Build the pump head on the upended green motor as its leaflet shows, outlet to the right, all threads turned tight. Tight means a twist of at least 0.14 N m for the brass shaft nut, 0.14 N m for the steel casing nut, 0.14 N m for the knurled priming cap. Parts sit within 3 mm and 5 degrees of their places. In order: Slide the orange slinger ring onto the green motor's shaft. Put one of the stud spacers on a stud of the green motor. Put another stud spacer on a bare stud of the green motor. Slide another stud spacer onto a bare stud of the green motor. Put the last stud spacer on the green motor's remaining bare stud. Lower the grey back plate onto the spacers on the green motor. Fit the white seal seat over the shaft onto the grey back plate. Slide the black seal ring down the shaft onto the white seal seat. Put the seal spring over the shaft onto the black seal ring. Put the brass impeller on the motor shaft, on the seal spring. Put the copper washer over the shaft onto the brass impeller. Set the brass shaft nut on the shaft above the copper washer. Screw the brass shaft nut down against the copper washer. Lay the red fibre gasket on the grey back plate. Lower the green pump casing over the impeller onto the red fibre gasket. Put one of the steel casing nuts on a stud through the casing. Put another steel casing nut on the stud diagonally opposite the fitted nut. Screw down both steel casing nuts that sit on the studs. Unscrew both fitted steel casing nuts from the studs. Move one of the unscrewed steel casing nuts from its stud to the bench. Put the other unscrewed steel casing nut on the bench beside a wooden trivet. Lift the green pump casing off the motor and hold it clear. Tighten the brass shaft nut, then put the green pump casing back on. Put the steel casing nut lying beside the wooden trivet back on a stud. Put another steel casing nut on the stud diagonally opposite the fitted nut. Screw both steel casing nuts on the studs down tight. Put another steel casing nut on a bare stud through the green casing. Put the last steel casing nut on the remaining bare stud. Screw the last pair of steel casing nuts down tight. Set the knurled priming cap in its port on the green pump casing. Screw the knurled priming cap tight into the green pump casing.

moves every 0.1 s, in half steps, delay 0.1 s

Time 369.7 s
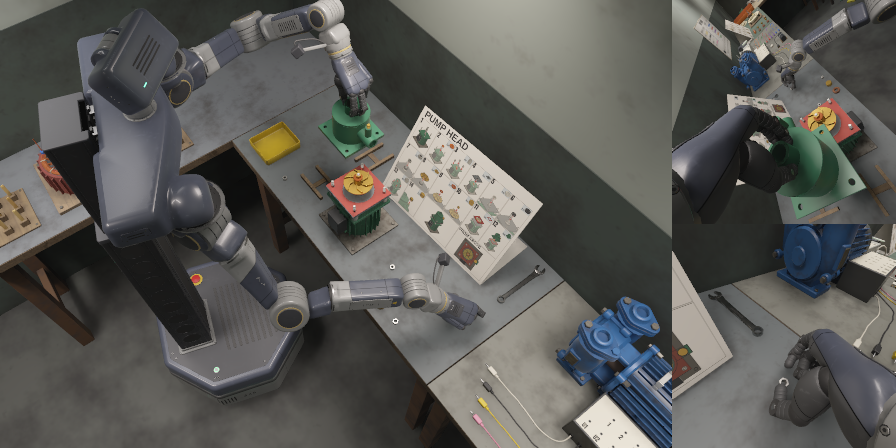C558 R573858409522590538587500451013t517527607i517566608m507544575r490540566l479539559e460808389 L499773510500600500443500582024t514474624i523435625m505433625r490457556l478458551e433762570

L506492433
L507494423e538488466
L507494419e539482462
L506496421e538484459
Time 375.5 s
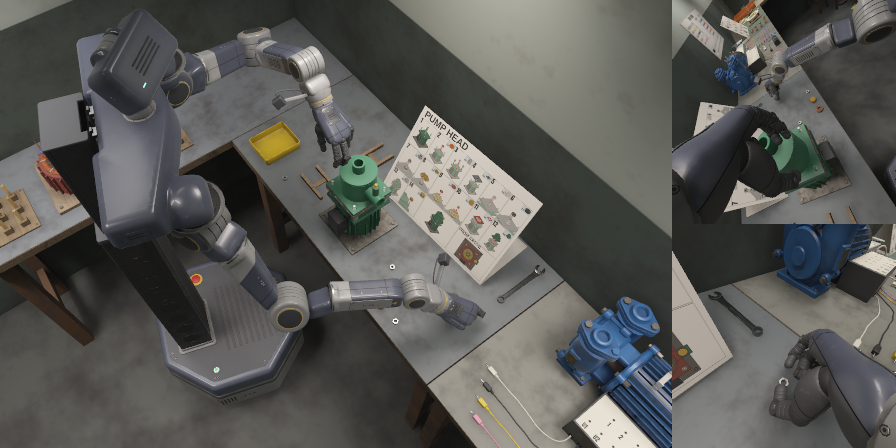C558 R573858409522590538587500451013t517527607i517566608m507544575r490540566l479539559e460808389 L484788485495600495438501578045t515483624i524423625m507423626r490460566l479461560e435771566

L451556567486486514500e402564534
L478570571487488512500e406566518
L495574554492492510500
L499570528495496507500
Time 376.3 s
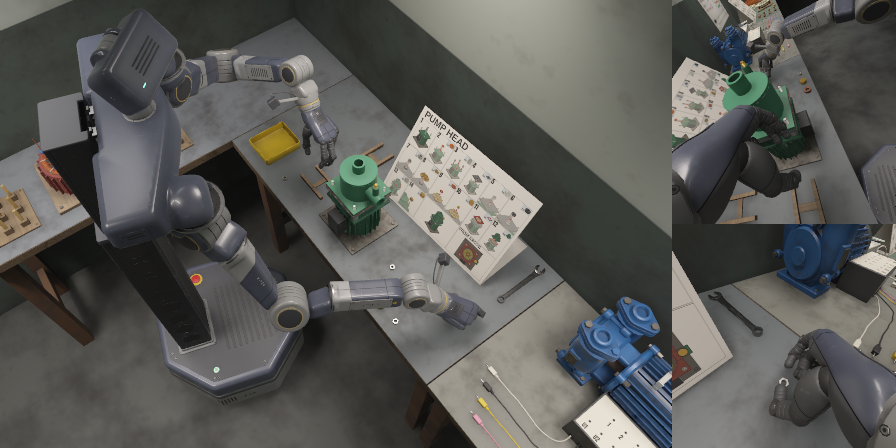C558 R573858409522590538587500450013t517527607i517566608m507544575r490540566l479539559e460808389 L475810500485597482430502571045t515483624i524423625m507423626r490460566l479461560e408792571

hold
hold
hold
L500500500
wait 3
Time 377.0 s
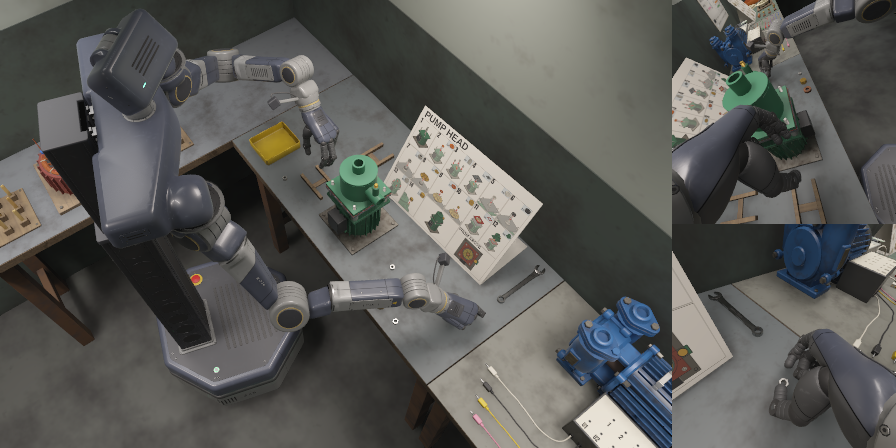C558 R573858409522590538587500451013t517527607i517566608m507544575r490540566l479539559e460808389 L476810500485597483430502571045t515483624i524423625m507423626r490460566l479461560e409792571

Lt500501500i500499500m500501499
Lt500507501i498492501m499510495
Lt500517501i495481501m498525479
Lt500524499i495477499m499530460
Lt500521498i494482497m501518463
Lm501507477
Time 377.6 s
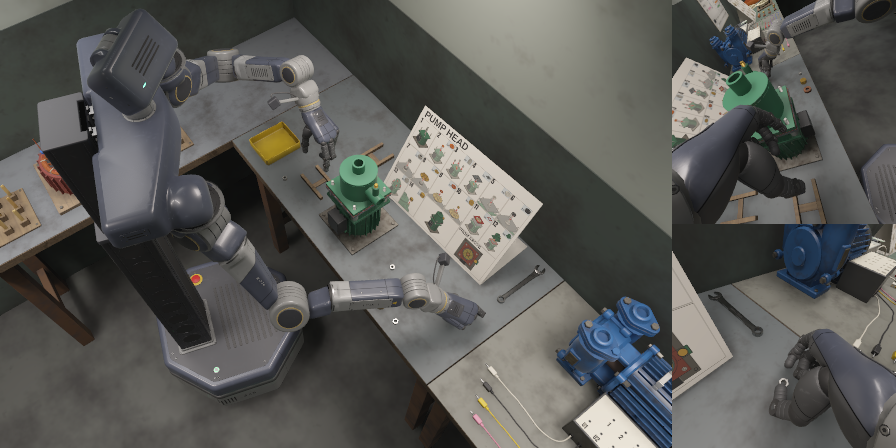C558 R573858409522590538587500451013t517527607i517566608m507544575r490540566l479539559e460808389 L476810500485597483430502571058t515500625i520404626m505450601r490460566l479461560e409792571

Lm501501490
Lm500501494
Lm500500496
L495504502500498500500t500492501i499513501
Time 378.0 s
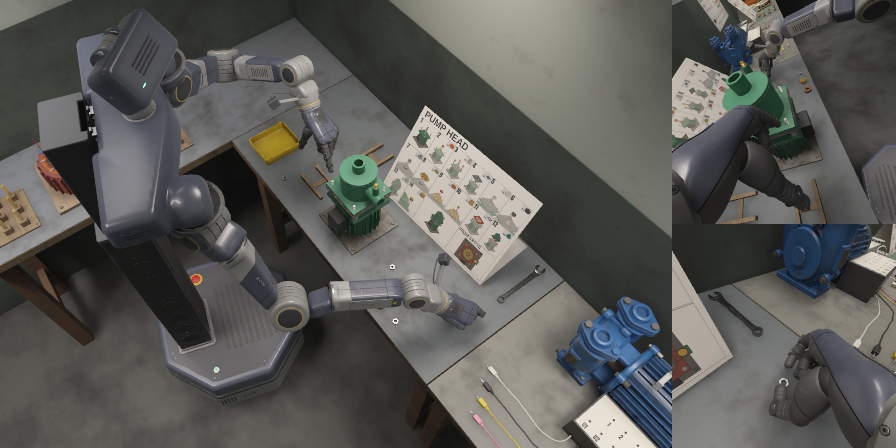C558 R573858409522590538587500451013t517527607i517566608m507544575r490540566l479539559e460808389 L476810500485597483430502571072t515512623i516395624m506456576r490460566l479461560e409792571

L489514506t500489501i499516499
L483522510497498501500t500487501i500514496
L480528513497498503500t500489496i500513484
L479534515497496503500t500489490i501512485
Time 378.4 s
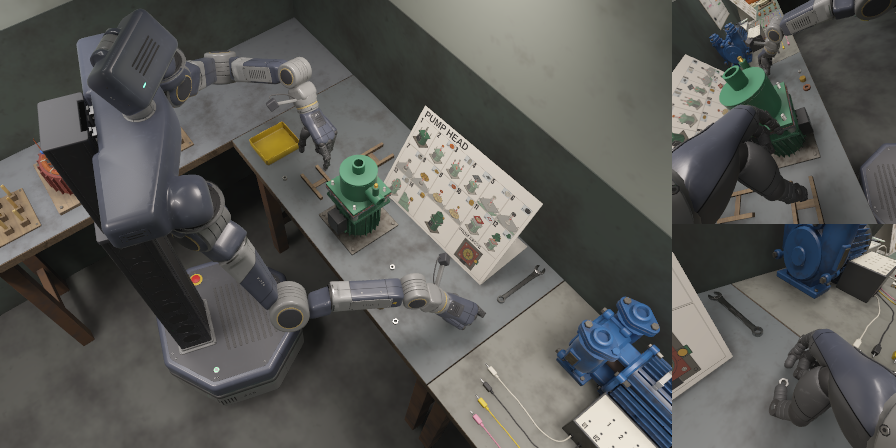C558 R573858409522590538587500451013t517527607i517566608m507544575r490540566l479539559e460808389 L473814501485597481429502570049t515499624i515414621m506456574r490460566l479461560e403795570

L479536515497496503500t501488483i502510489
L477538514496496505500t501490486i502510497e460518492
L476538516496496505500t501488492i501506499
L476536516497496503500t501489498i500505500
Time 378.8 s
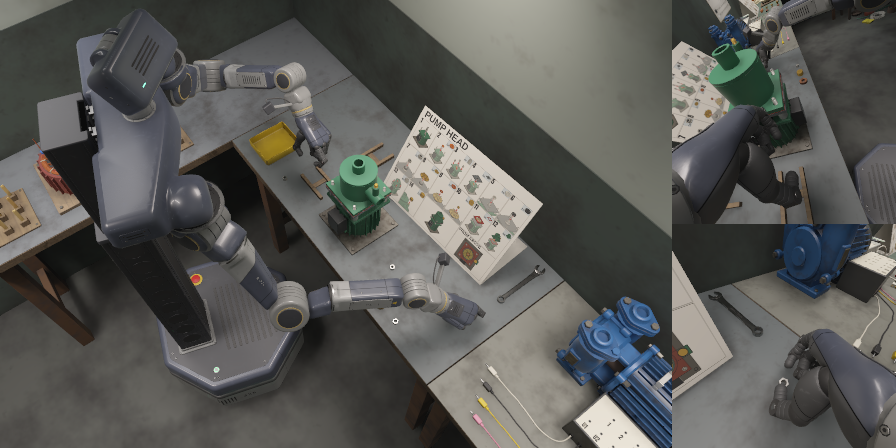C558 R573858409522590538587500451013t517527607i517566608m507544575r490540566l479539559e460808389 L469821504483596478427502568028t516485609i517427608m506456574r490460566l479461560e396799568

L476536516497496503500t500496499i500504500
L476538516498496504500i500503500
L476538516498496504500t500501500
L476538516496496505500t501497500
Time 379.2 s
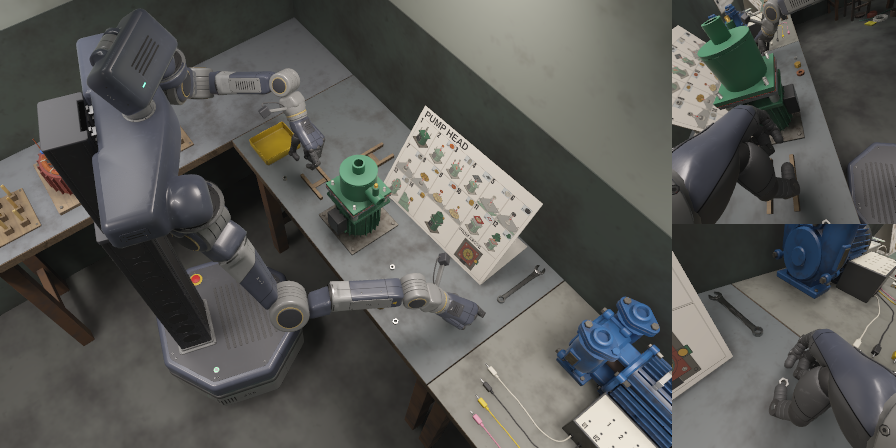C558 R573858409522590538587500451013t517527607i517566608m507544575r490540566l479539559e460808390 L464829508481595475424502565017t517477606i517433608m506456574r490460566l479461560e386804565

L476538516496496505500t501496500
L476538516497496503500t500499499i500502499
L476538516497496503500t500496499i501506498m500500498r500499498l500499498e468504489
L476538516497498503500t500499500i500502500m500501500r500499500l501500500e471502491
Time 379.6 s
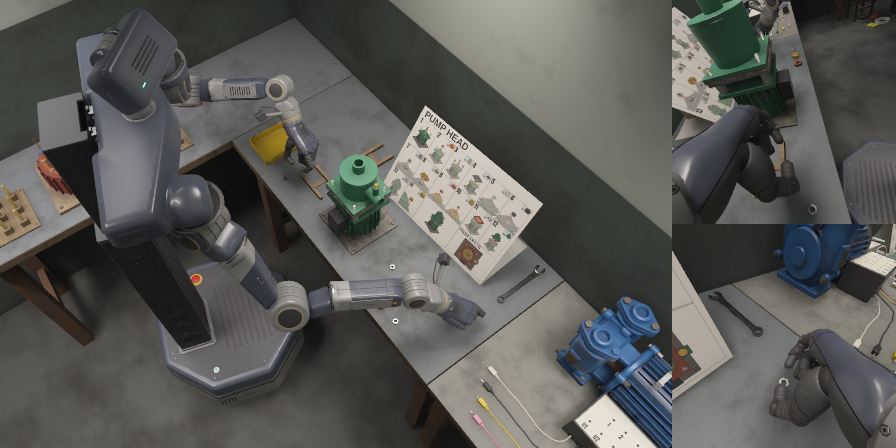C558 R573858409522590538587500451013t517527607i517566608m507544575r490540566l479539559e460808390 L459838511480594472422502563014t517474606i517433607m506456574r490460566l479461560e378807560

L478536517497498503500t500495499i500504499m500500498r500500499l501500499
L476536516496496505500t500500501i499497501m500500501r500500501l500500501
L476538516498496506500
L476538516498496504500t500502501r500500501
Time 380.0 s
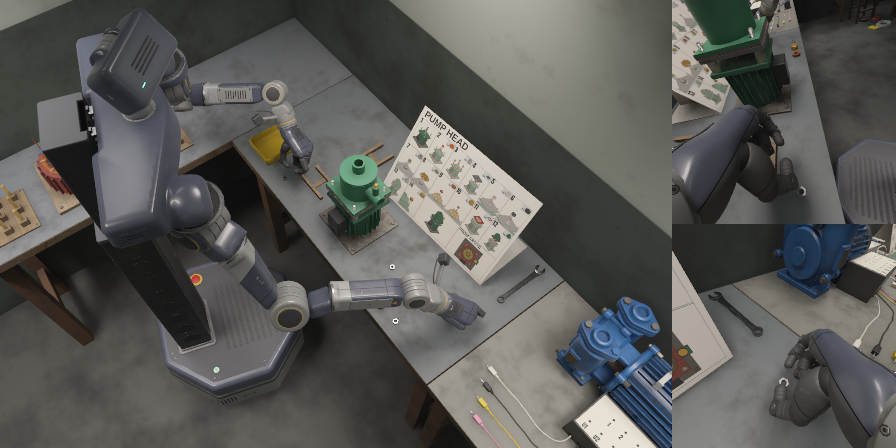C558 R573858409522590538587500451013t517527607i517566608m507544575r490540566l479539559e460808390 L454847515477592468420501561010t517471606i518436607m506457573r490460565l479461559e369808557

L476536516497496503500
L479534515497496503500
L482530512497498503500
L485524511497498503500
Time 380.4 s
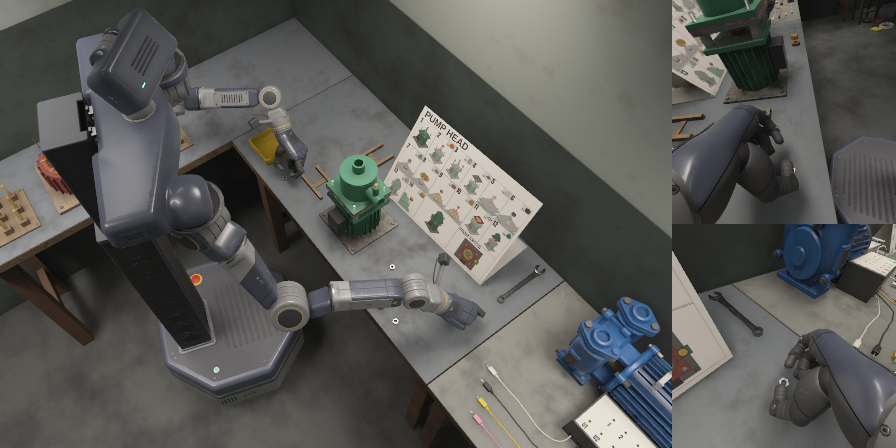C558 R573858409522590538587500451013t517527607i517566608m507544575r490540566l479539559e461808390 L450854518476591466419501558012t517472607i517434608m506457574r490460566l478461560e365809554

L488518508
L491512505
hold
hold
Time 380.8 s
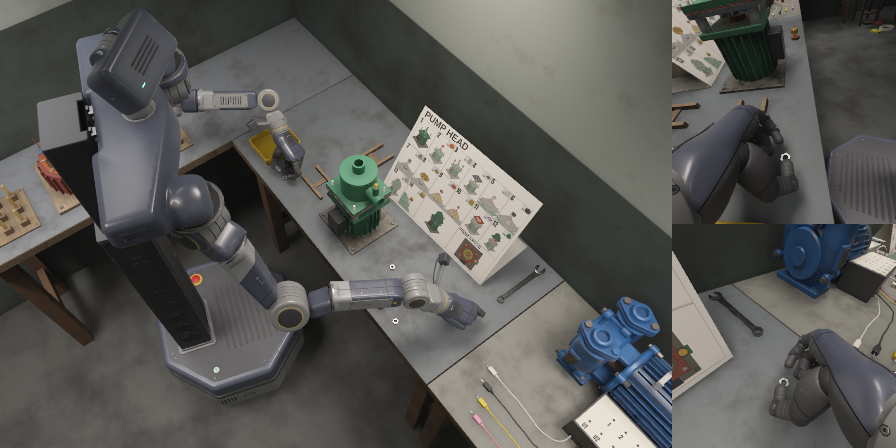C558 R573858409522590538587500451013t517527607i517566608m507544575r490540566l479539559e461808390 L447859519475590464418501558012t517472607i517434608m506457574r490460566l478461560e364809553

hold
R496514498500502500500 L497510501
R494528498500504500500t500504499i500496500 L496522500501500503500t500496500i500504500
R496530498i501495500 L496524498t500495500i500505500
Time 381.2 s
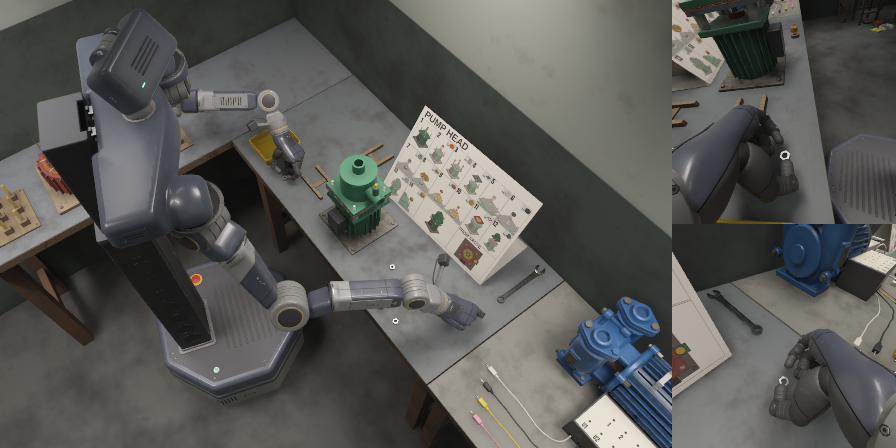C558 R573860409523590538586500450013t517527607i517566608m507544575r490540566l479539559e460808390 L447860520475590464418500558012t517472607i517434608m506457574r490460566l478461560e364809553

R498522499t501504500i501495500 L498518499i500505500
R498510499i501495500 L498510499i500505500
Rt500502500i500495500 L498502499t500499500i500505500
R496500498t500502500i500495500 Lt500498500i500505500
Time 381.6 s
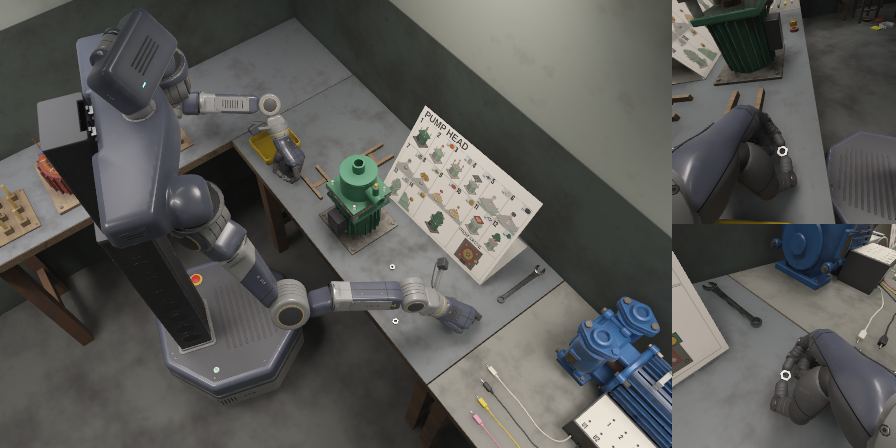C558 R573864408523590538586500449005t518532607i519559608m507544575r490540566l479539559e461808391 L447864519474590464418499558004t517467607i518440608m506457574r490460566l478461560e364810552

Ri500497500 Lt500497500i500501500
Rt500502498i501497498m500500499 Lt501498498i501503498
Rt500505497i501494496m500500497r500500497l500500498 Lt501495497i501506496m500500497r500500497l501500497
Rt501508496i502492495l501500497 Lt501493495i502509494
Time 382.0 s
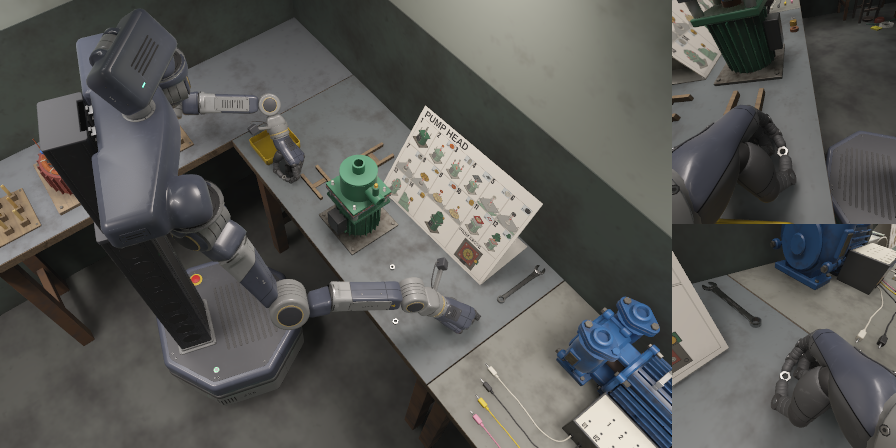C558 R573864408523590538586500449003t518533606i519557608m507544574r490540566l479539559e460808391 L447864520474590464418499558002t518466606i518442608m506457574r490460566l478461559e364810552

Rm500500497r500500497 Li502508495m500500497r500500497
Rt501509496i502490495m500500497r500500497l501501497e506492491 Lt501491496i502510495m500500497r500500497l501500498
R499498502t500509496m500500497e509486482 Lm500500497l500500498
R500498500m500500497r500500497l500500498e510484476 Lm500500497r500500497l500500498
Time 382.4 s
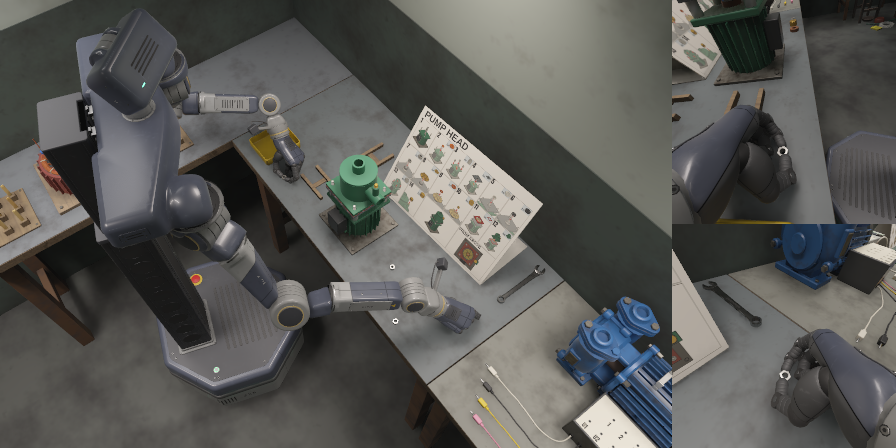C558 R573864408523590538586500449002t518534606i520557608m507544570r490540561l479540555e461808390 L447863520474590464418499558001t518466606i519442608m506457569r490460561l479461556e364809552

Rm500500497r500500497l500500498e510482476 Lm500500497r500500497l500500498
Re512480477
Rm500500497r499501498l500501498e512478477 Lm500500497r500499498l500499498
hold
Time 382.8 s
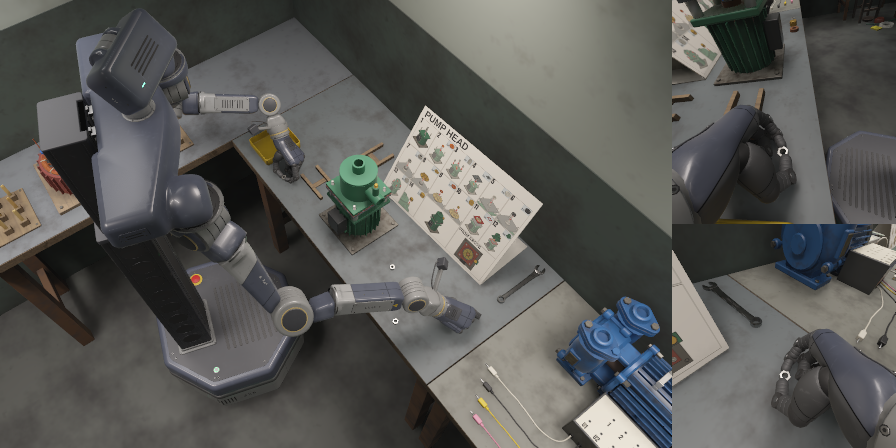C558 R573864409523590538586500449002t518534606i520557608m507544566r490540558l479540553e462804385 L447864520474590464418499558001t518466606i519442608m506457566r491460558l479460553e364809552

Rm500500497r500501498
Lm500499499r499499499l500499499
Rm500501498r500501499l500501499
hold
Lm500499499r500499499l500499499
R489490506 L500484500
